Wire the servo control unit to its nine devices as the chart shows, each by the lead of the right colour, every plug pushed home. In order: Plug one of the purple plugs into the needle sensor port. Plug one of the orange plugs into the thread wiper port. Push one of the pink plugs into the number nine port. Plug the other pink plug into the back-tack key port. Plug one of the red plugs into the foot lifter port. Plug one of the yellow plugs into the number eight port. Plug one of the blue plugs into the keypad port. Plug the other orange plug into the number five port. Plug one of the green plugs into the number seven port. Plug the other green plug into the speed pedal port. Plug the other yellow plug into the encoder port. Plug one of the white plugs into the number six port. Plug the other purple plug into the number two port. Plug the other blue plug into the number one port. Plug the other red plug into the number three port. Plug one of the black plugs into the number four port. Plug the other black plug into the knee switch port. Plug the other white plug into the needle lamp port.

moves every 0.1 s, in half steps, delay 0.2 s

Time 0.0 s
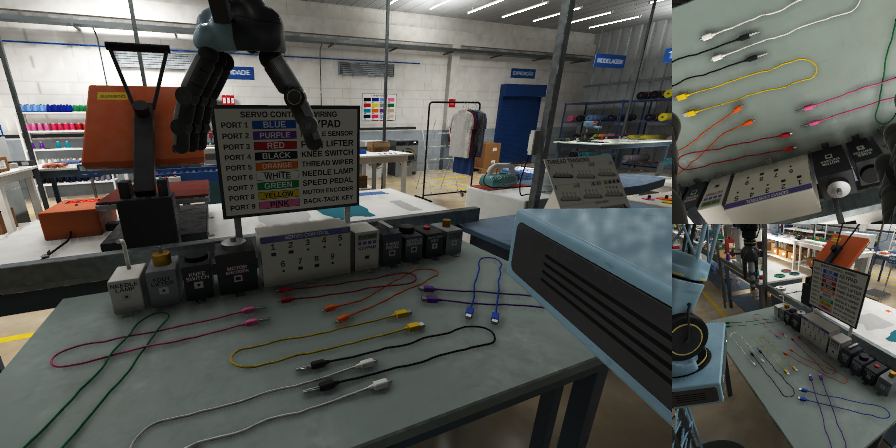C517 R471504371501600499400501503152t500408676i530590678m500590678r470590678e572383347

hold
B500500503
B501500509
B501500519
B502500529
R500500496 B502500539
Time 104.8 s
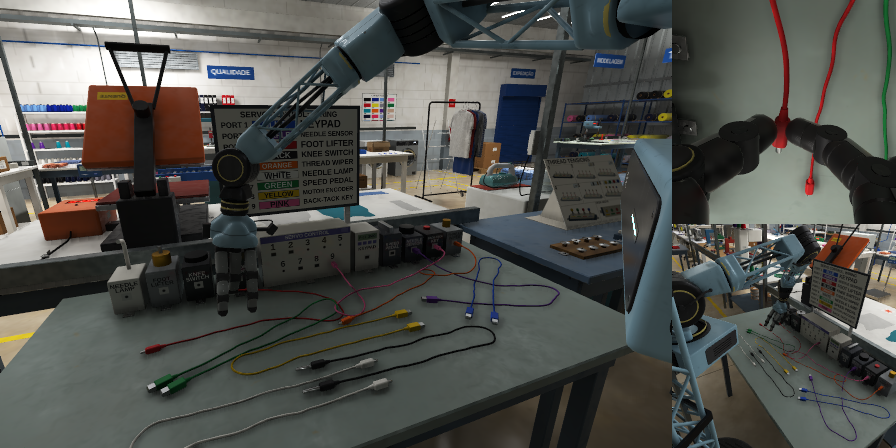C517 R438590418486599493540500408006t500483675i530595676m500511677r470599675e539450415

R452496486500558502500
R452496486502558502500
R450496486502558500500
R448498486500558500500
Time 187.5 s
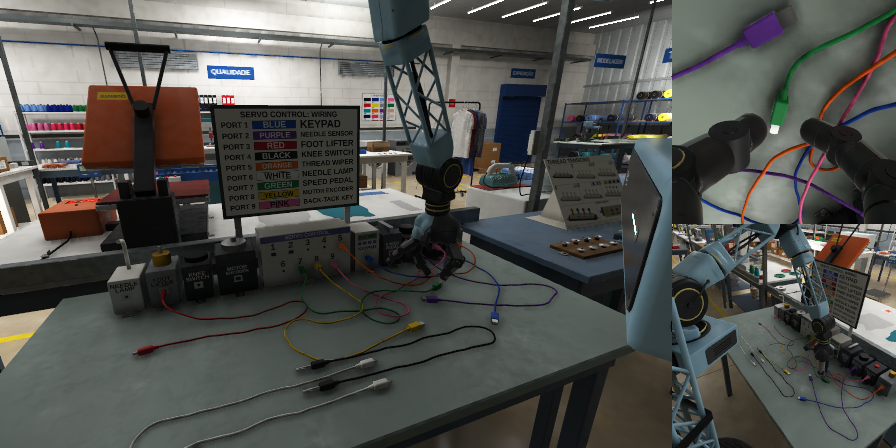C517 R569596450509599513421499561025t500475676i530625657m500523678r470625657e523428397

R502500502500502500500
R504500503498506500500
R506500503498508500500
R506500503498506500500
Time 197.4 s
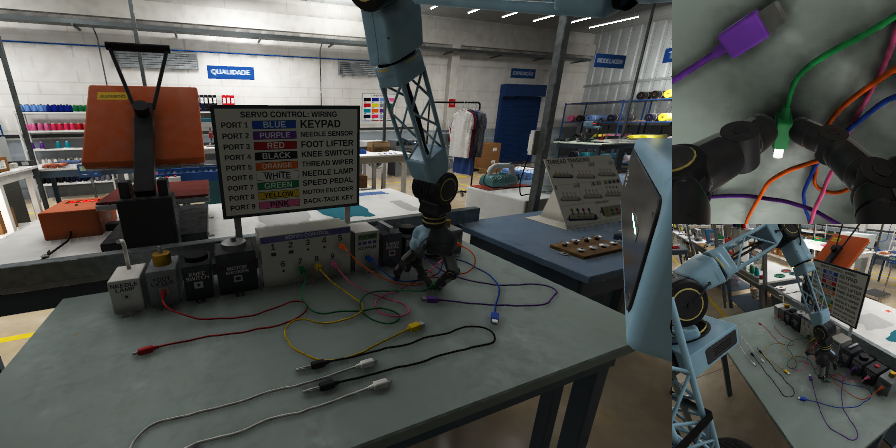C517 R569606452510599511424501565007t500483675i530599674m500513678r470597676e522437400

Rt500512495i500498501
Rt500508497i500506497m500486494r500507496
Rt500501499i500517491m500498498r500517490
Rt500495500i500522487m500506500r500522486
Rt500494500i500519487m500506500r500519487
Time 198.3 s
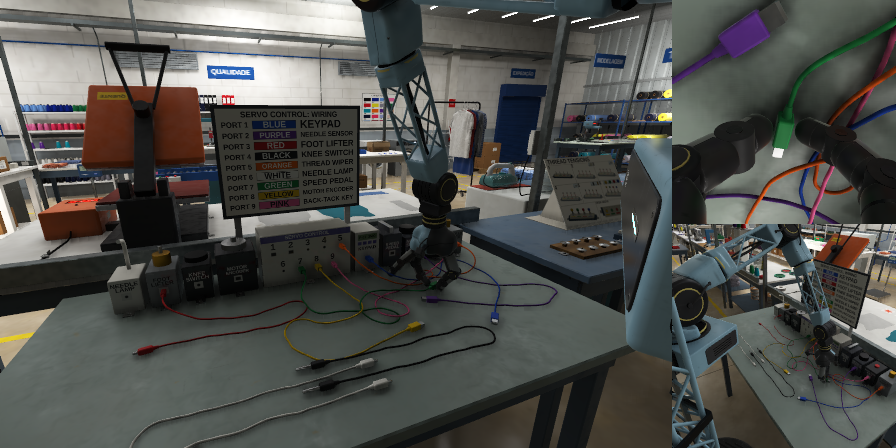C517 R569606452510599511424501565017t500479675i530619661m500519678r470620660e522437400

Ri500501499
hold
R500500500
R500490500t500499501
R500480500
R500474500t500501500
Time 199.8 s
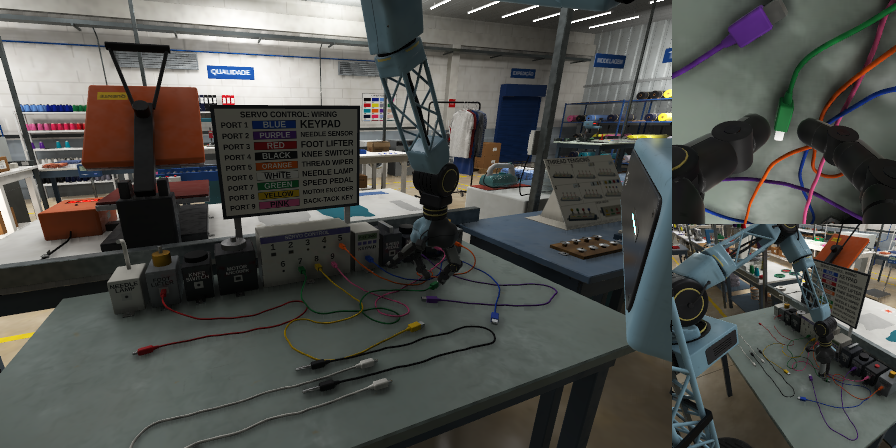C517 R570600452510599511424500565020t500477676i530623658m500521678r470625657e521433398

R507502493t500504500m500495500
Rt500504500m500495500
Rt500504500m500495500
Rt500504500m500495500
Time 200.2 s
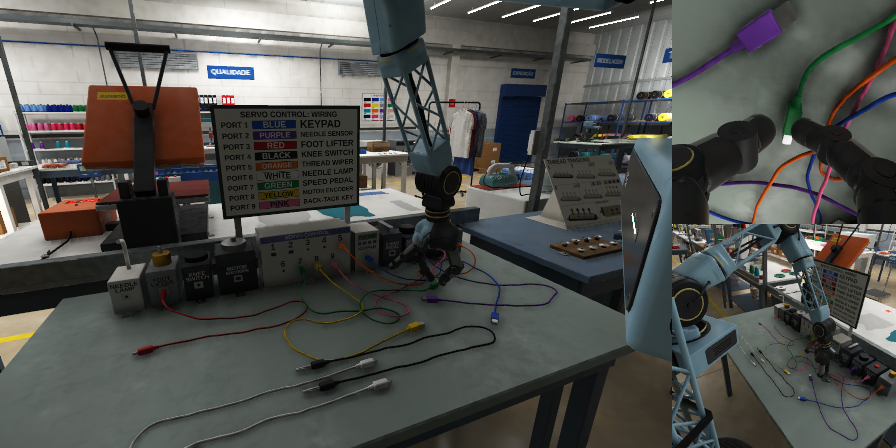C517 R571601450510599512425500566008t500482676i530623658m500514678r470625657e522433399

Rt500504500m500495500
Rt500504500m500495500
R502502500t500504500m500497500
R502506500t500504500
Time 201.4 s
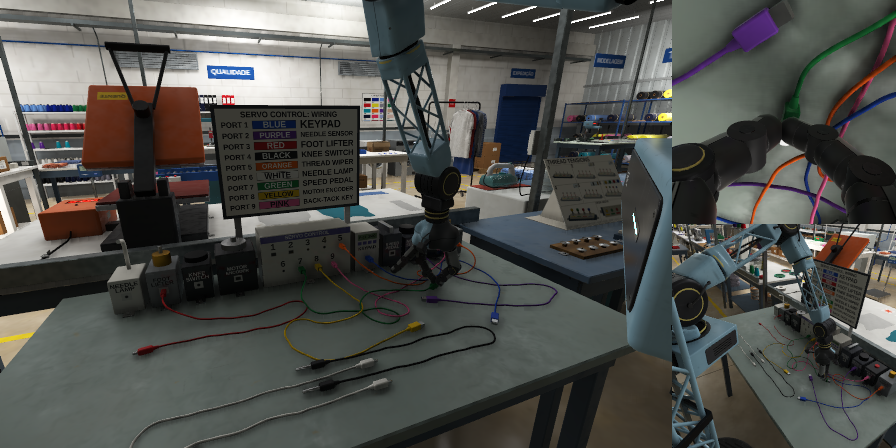C517 R570602451510599512425500566000t500487676i530614666m500506678r470615665e522434399

R495502507502500500500
R495504505t500502498
R495504505m500498499
R495502505
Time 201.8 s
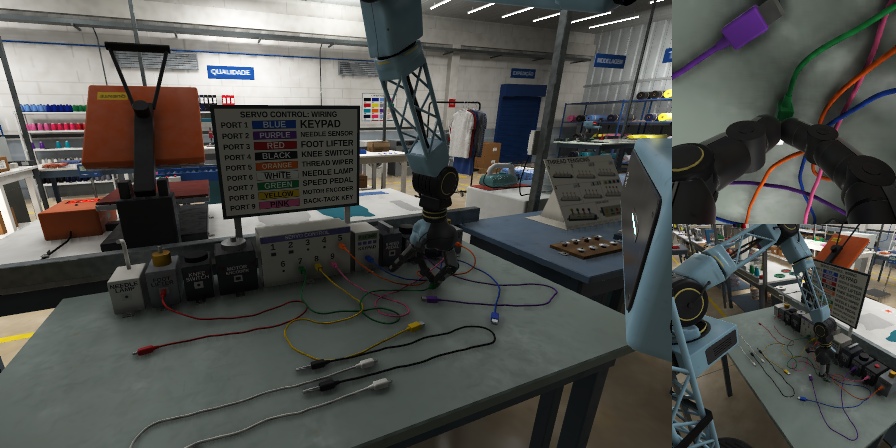C517 R569602453510599512425500566000t500487676i530615665m500506678r470612668e521434399

R495502505t500502499r500505496
R495502505m500498499
R495502505
R495502505
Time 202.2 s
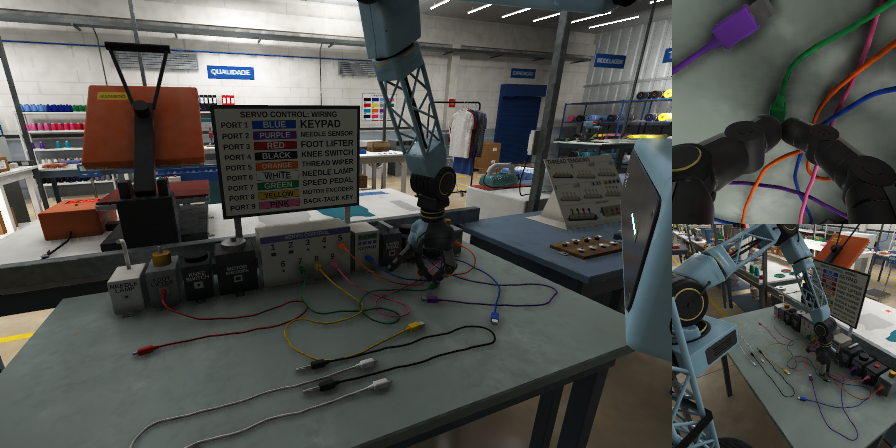C517 R568602454511599512425500566000t500486675i530615665m500507678r470611668e520435398

hold
hold
hold
R500496500
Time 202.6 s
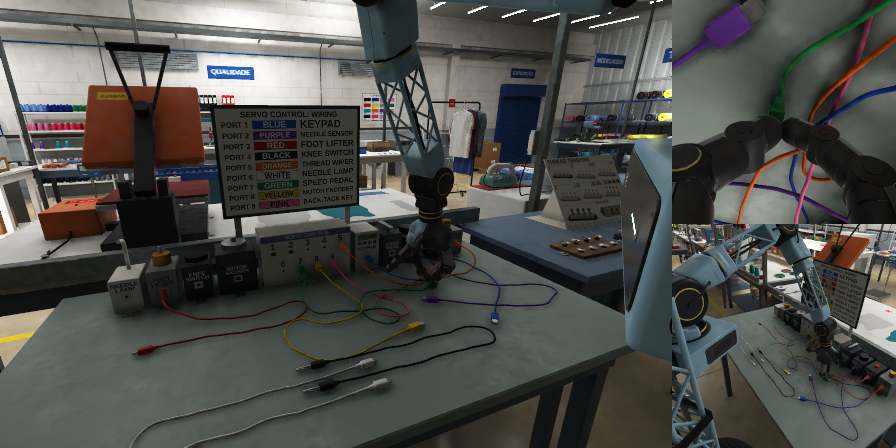C517 R567602454511599512425500566000t500487675i530615665m500507678r470612668e519436398

R500492500
R500490500
R500490500498502500500
hold
hold
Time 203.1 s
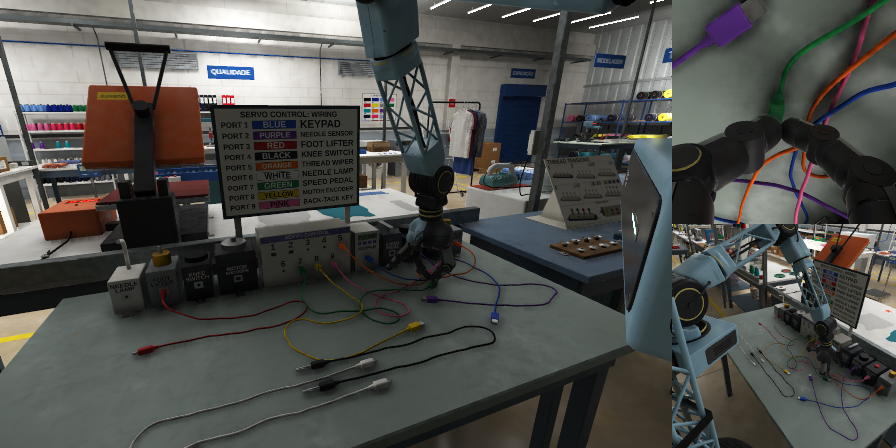C517 R567601454511599512425500566000t500487675i530615665m500507678r470612668e519435398

R502500500
hold
Rr500505496
Rt500498500i500504497m500502500
Rt500492500i500505496m500511500
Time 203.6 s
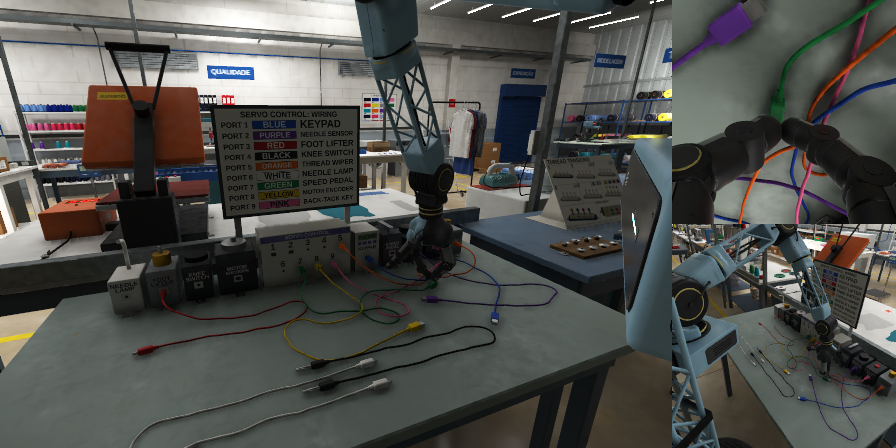C517 R567600454511599511425500567000t500486675i530615665m500507678r470612667e519435397

Rt500488500i500505496m500516500r500511491
Ri500505496m500514501r500512490
Ri500505495
Ri500505496r500508493
Ri500505496m500501500r500505496
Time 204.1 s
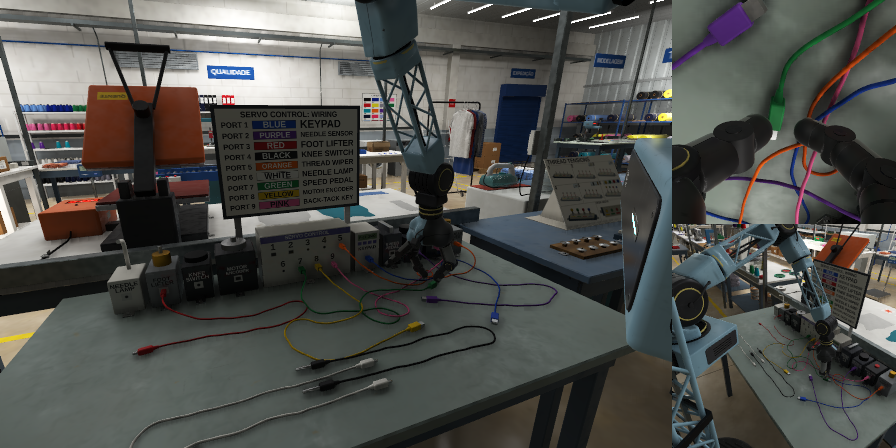C517 R568600454511599511425500567022t500476675i530620661m500521678r470619662e519435397

hold
Rt500501501i500501499
Ri500501499m500499500
hold
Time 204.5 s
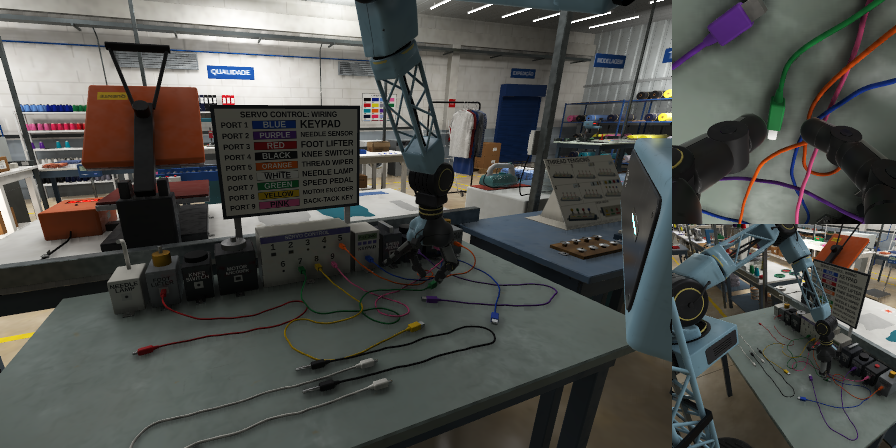C517 R568600454511599511425500567025t500475676i530623658m500523678r470625657e519435397

hold
R496502502500496502500t500502500m500498500
R495504505502494502500t500506500m500495500
Rm500495500
R498502500t500506500m500494500
Rt500506500m500494500
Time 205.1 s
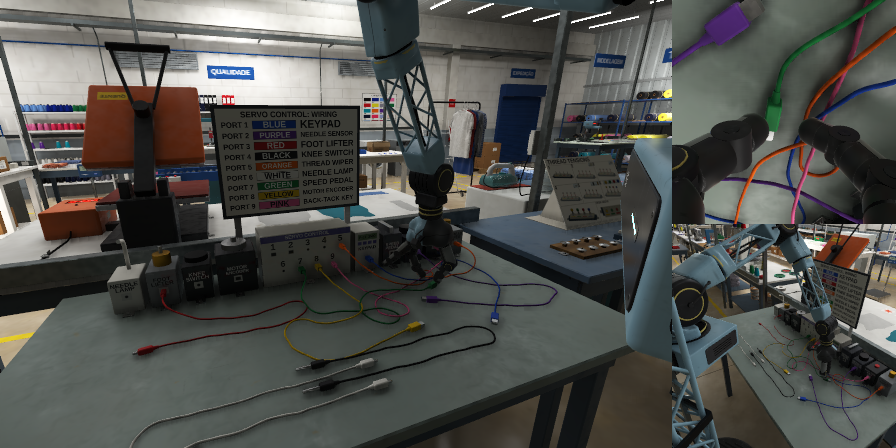C517 R567601455510599513424499565018t500478676i530623658m500520678r470625657e520435398

Rt500506500m500494500
Rt500506500m500494500
Rt500506500m500494500
R500500500t500503500m500497500
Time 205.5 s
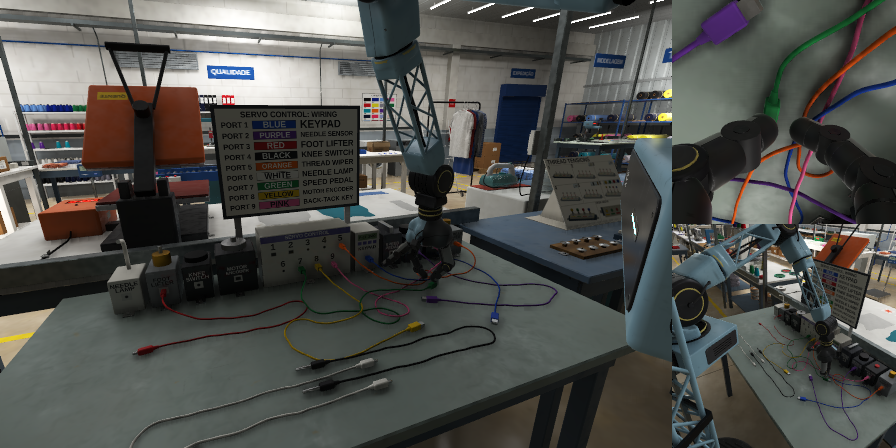C517 R567601455510599513424499565006t500484676i530623658m500514678r470625657e520435398

R500502500t500504499i500500499m500494498r500498502
R500506500t500505498i500496503m500493497r500494505
R502508500i500495504m500493497r500493506
R502508498i500497502r500494505
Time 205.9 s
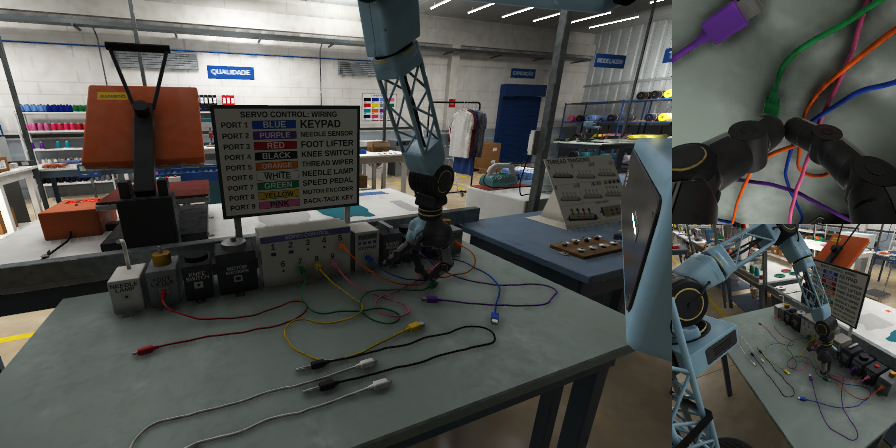C517 R567601455509599513424499565000t500488676i530623659m500509679r470625657e520435398

R504506498i500499500r500493506
R503504496i500501499r500494505
R505504493i500503498
R505504493t500502499i500504497m500494497r500499500
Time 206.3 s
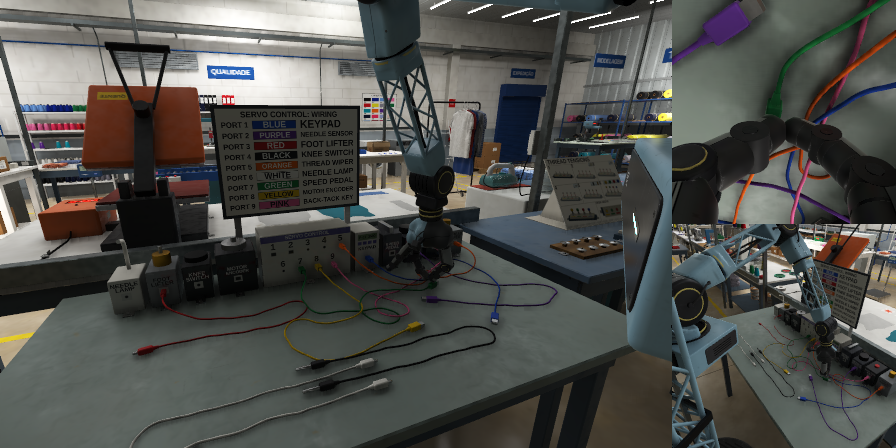C517 R567602455510599513424499565000t500490675i530611668m500509678r470616665e521435398

R505504493
R503504494498500498500t500502499i500501499r500501499
R503502494i500499501m500495498
R505502495500500500500t500501499i500498502m500497499
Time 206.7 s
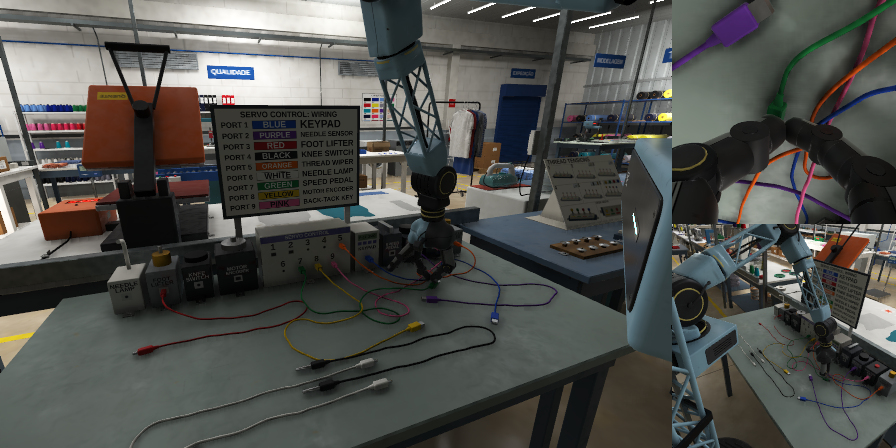C517 R568602454510599513424499565000t500490675i530613666m500509678r470610669e521434399

R505500495i500499500r500506496
R507500495i500503498r500506495
R505500493i500502498
R505502493i500499500r500505496
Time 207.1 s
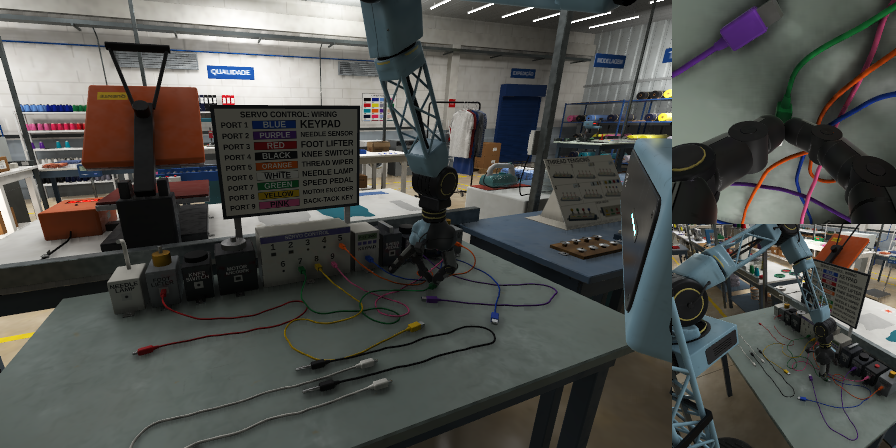C517 R569602453510599512424500564000t500489675i530612668m500509678r470610669e521434399

R505502495i500499501
R503502496i500497502
R502502498
Ri500501499
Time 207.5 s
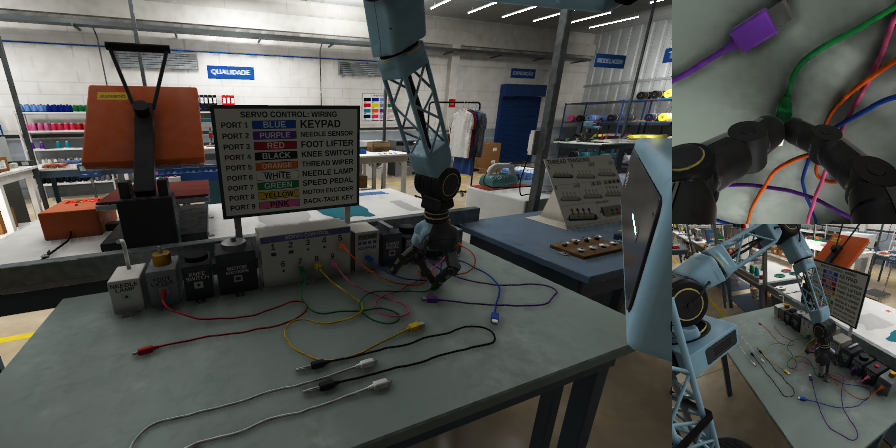C517 R570602451510599512424500565000t500489675i530614666m500509678r470612668e523434400

Ri500500499
Ri500499500
hold
R500492500
R500486498
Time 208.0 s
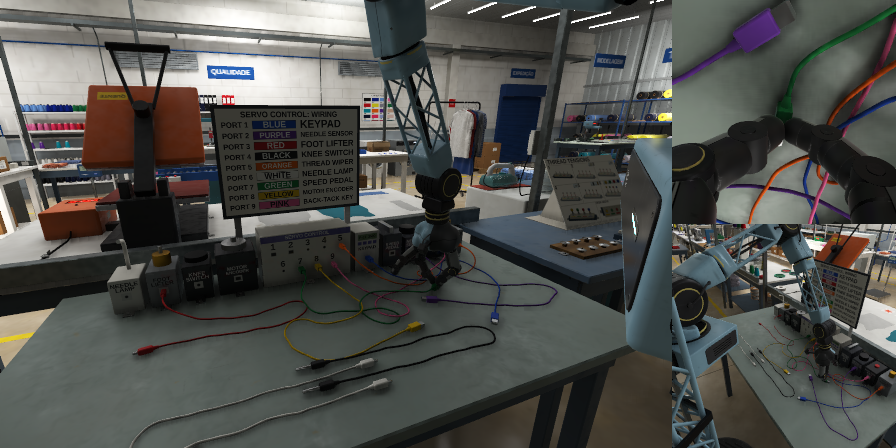C517 R570602451510599512424500565000t500489675i530610668m500509678r470612667e523434400

R500488498500502500500
hold
hold
hold
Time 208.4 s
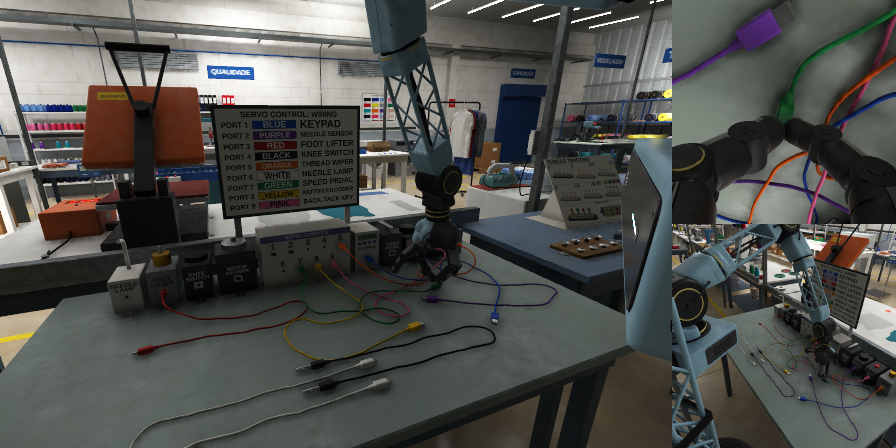C517 R570601451510599512424500565000t500489675i530610668m500509678r470612667e522432399

Ri500501500r500505496
Rt500498500i500504498m500501500
Rt500490500i500510493m500510500r500508493
Rt500486500i500512490m500515500
Ri500510492
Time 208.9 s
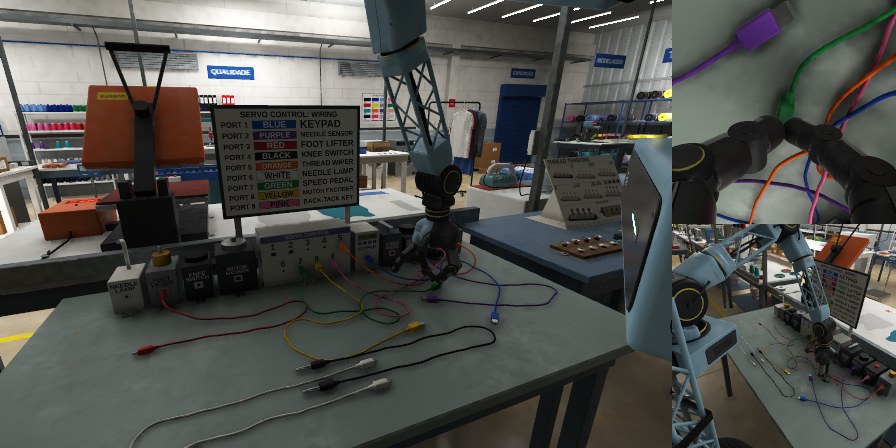C517 R570601451510599512424500565000t500488675i530613666m500510678r470613666e522433399

Ri500506495r500506496
hold
Rr500505496
Rm500499500r500507494
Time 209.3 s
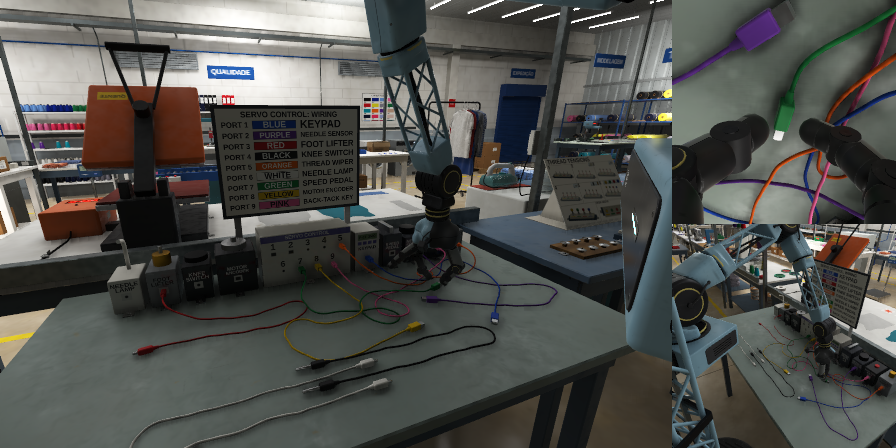C517 R570601451510599512424500565025t500475675i530624657m500523678r470617663e522433399

Rt500501500
Rr500503497
hold
hold
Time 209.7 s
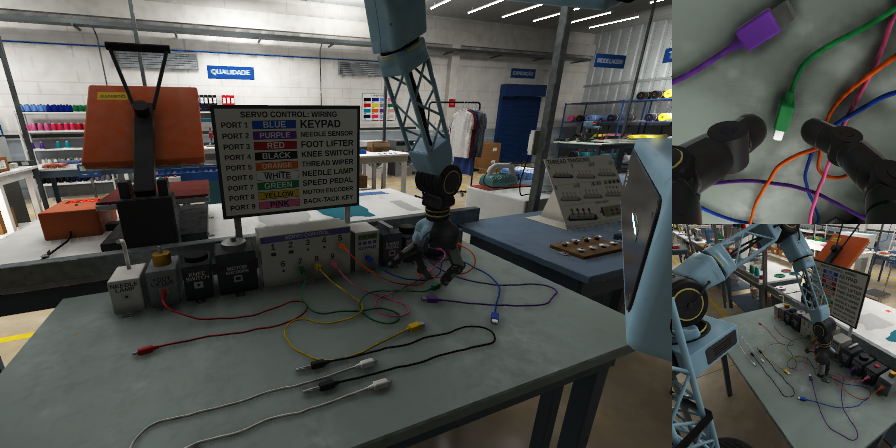C517 R570601451510599512424500565025t500475675i530625657m500523678r470624658e522433399

R495500505500502498500t500502500m500497500
R491502509500506498500t500504500m500496500
R487502512500508500500m500496500
R491502509500506500500t500504500m500496500
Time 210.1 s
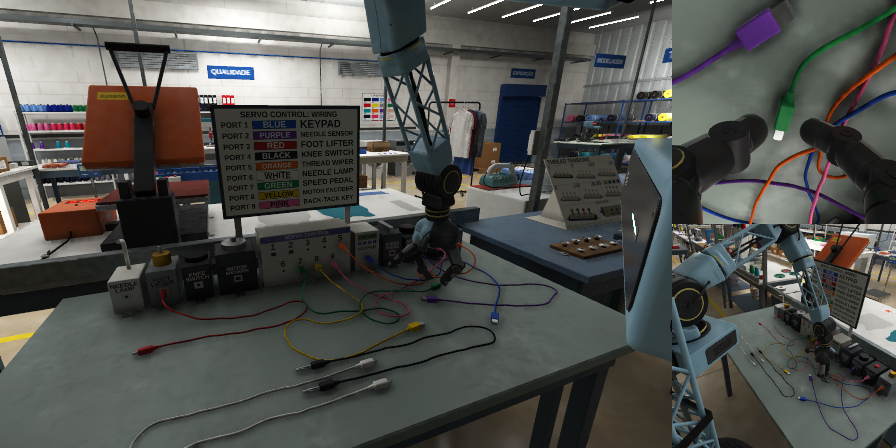C517 R570601451510599512425500566023t500476675i530625657m500522678r470624657e521433398

R495500505500504500500t500504500m500496500
Rm500496500
R500500500t500504500m500495500
Rm500495500
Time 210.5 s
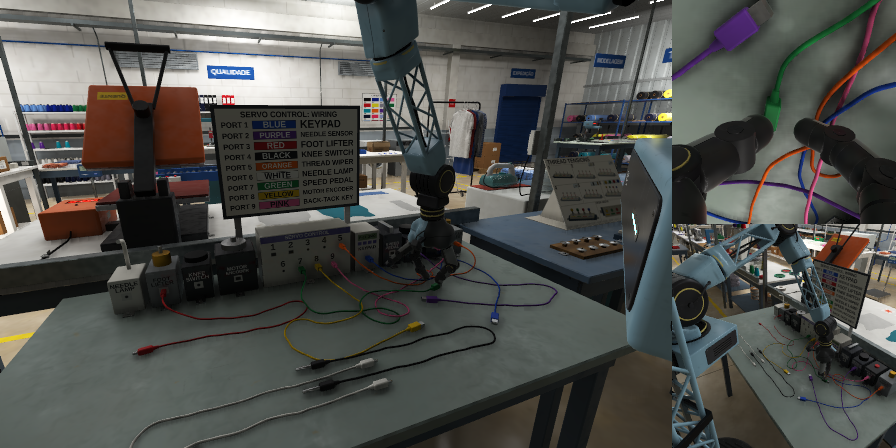C517 R568601453511599511428500569013t500481675i530625657m500517678r470625657e518435397

Rt500504501m500495500
Rm500495500
Rt500504500m500495500
Rt500505500
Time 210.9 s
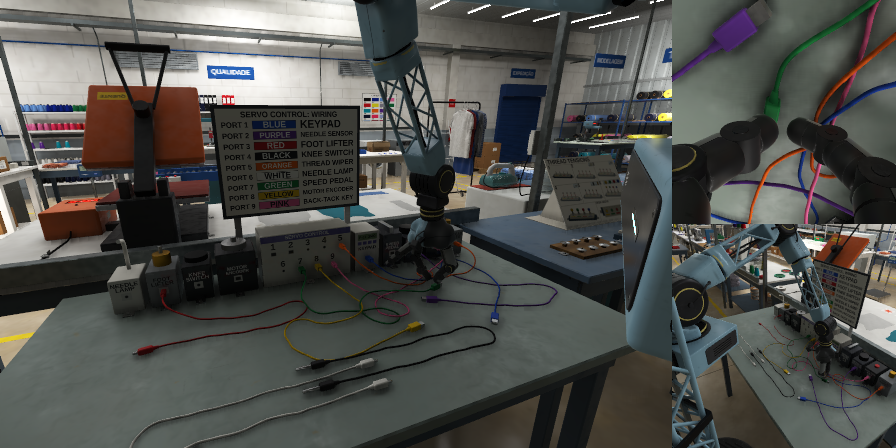C517 R568601453511599511428500569005t500484675i530625657m500512678r470625657e519435397

Rt500505500
Rt500501499m500497499
Rt500503499i500496503m500494498r500496503
Ri500494505m500493498r500493506
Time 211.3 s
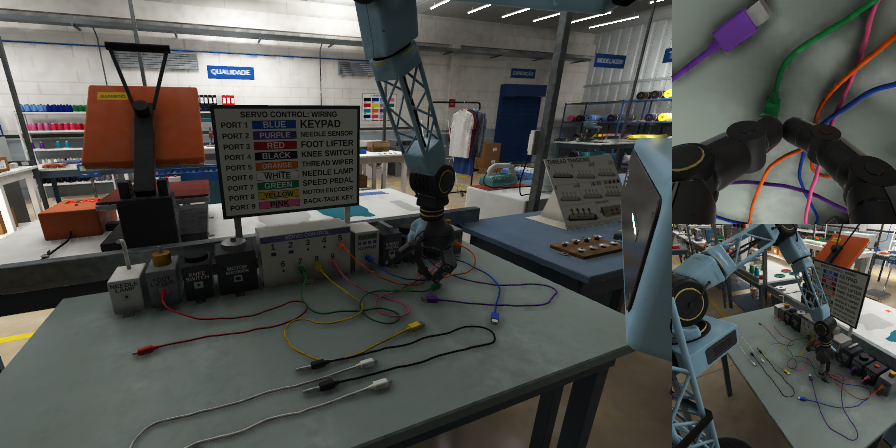C517 R568601453511599511428500569000t500488676i530625657m500509679r470625657e519435397

Ri500493506m500494498r500493506
Ri500493506r500494505
Ri500493505r500493505
R500502500i500496503
R500504500i500498501r500495503
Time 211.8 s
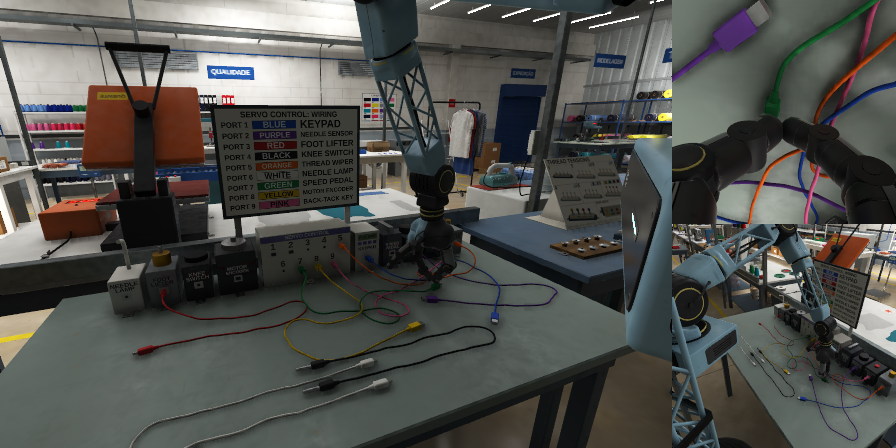C517 R568601453511599511428500569000t500487676i530616664m500507678r470617664e519435397

R500506500i500497502
R500506500t500504498i500498501m500493497r500499501
Rm500494497
Rt500507497i500497502m500489495r500497502
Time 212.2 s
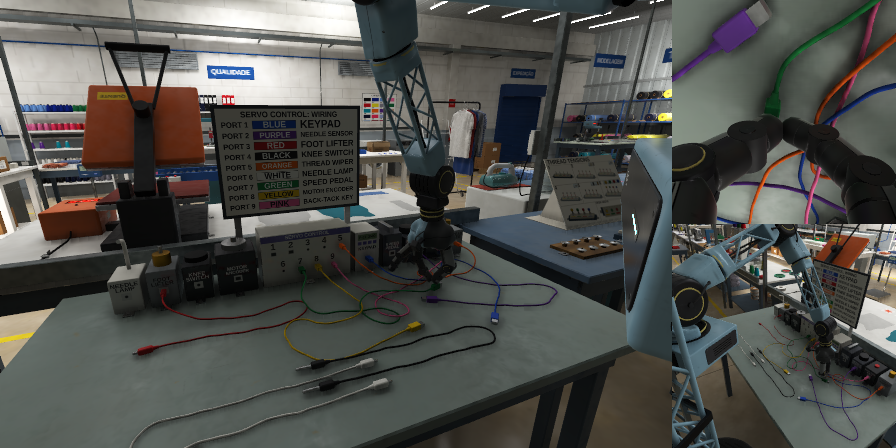C517 R568601453511599511428501569000t500488676i530611667m500507678r470611667e518436397

R498506500t500508496i500492505m500487493r500492505
Ri500492505m500488494r500492505
Rt500507497i500492505r500492505
R498504500t500501499i500492504m500497498r500492504
R498502500t500500499i500496502m500498499r500497501
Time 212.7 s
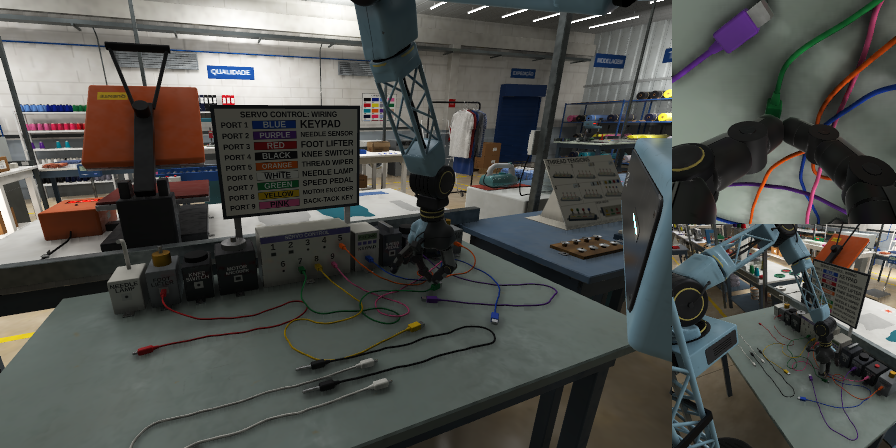C517 R569602453512599511428501569000t500489675i530604672m500507678r470604672e518436397

Ri500503498m500498499r500503498
Rt500503498i500508496m500493497r500508496
Rt500506497i500503498m500489494r500503498
R500500500i500497502r500497502
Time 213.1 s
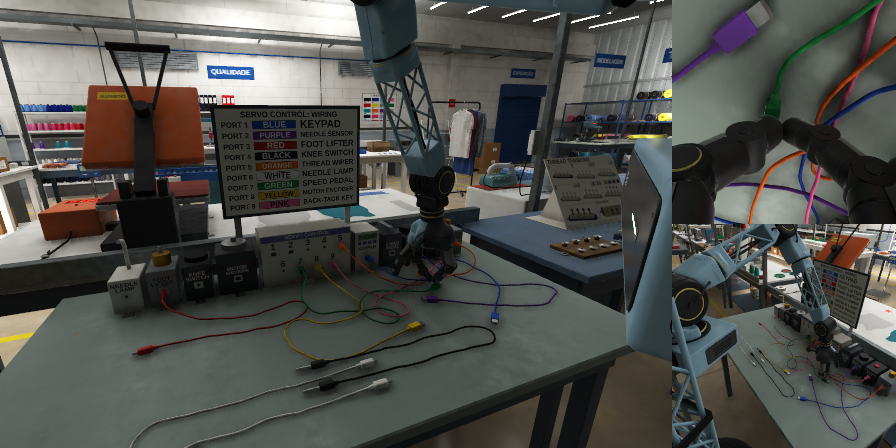C517 R568602453511599511428501569000t500487675i530601673m500507678r470602673e518436397

Rt500501500i500492504m500498499r500491504
Rt500499500i500498501m500499500r500497501
Ri500504498m500499500r500504498
R502500498t500496501i500526482m500503501r500527482
